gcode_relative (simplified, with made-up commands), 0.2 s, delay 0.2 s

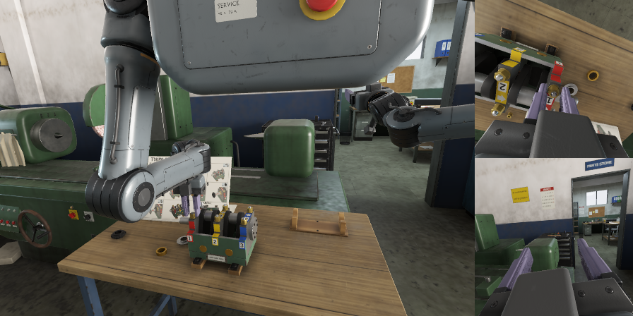R 535 -207 1332, 97 16 19, 14 -98 10, 80. L 272 327 976, -1 0 -100, -15 99 0, 25. Base. Camera -401 -48 1370, 92 28 -28, 28 -96 -5

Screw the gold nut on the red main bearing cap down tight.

T2 G91 G1 X-0.2 Y-0.2 Z-0.5 A0.0 B-0.2 C5.3 S25.2
